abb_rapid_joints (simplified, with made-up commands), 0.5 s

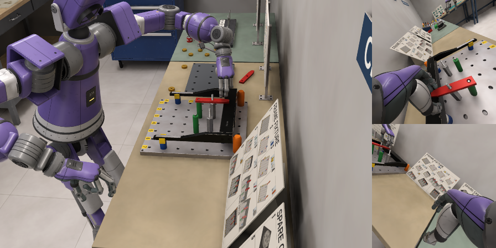R joints 83 102 -76 114 118 -38 -38, 392 -380 164, 14 10 -98, 80 57 17, 62, tips 15 8 124, 23 85 125, 6 85 126, -10 41 66. L joints 37 83 -25 104 108 -59 -46, 412 353 115, 0 0 -100, -58 82 0, 36, tips 15 -21 124, 24 -73 126, 7 -72 125, -10 -40 66. Torso joints 495. Base. Camera 1055 -949 924, -45 70 -55, 86 50 -6
T_ROB_R: MoveAbsJ [83.4,102.2,-76.1,114.1,118.2,-38.1,-38.4], v10, fine, tool0;
T_ROB_R: g_MoveTo 61.9;
T_ROB_R: Set_thumb [14.9,8.5,124.4];
T_ROB_R: Set_index [23.3,85.4,125.5];
T_ROB_R: Set_middle [6.4,85.3,125.9];
T_ROB_R: Set_ring [-10.2,40.6,66.1];
T_ROB_L: MoveAbsJ [37.5,82.9,-25.2,103.6,108.1,-59.2,-45.8], v10, fine, tool0;
T_ROB_L: g_MoveTo 36.2;
T_ROB_L: Set_thumb [15.0,-21.2,124.1];
T_ROB_L: Set_index [24.0,-72.7,125.7];
T_ROB_L: Set_middle [6.6,-72.1,125.0];
T_ROB_L: Set_ring [-9.9,-40.4,65.7];
Set_torso [494.7];
Set_base [0.0,0.0,0.0];

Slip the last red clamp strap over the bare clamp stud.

T_ROB_R: g_MoveTo 61.5;
T_ROB_R: Set_thumb [14.9,8.3,124.5];
T_ROB_R: Set_index [23.4,85.2,125.5];
T_ROB_R: Set_middle [6.4,85.1,125.8];
T_ROB_R: Set_ring [-10.2,40.6,66.2];
T_ROB_L: MoveAbsJ [35.6,86.3,-25.3,97.6,104.2,-50.6,-32.0], v150, fine, tool0;
T_ROB_L: g_MoveTo 36.5;
T_ROB_L: Set_thumb [15.1,-20.6,124.2];
T_ROB_L: Set_index [24.0,-72.7,125.6];
T_ROB_L: Set_middle [6.6,-72.2,125.0];
T_ROB_L: Set_ring [-10.0,-40.7,65.6];
Set_base [0.0,-0.1,0.0];
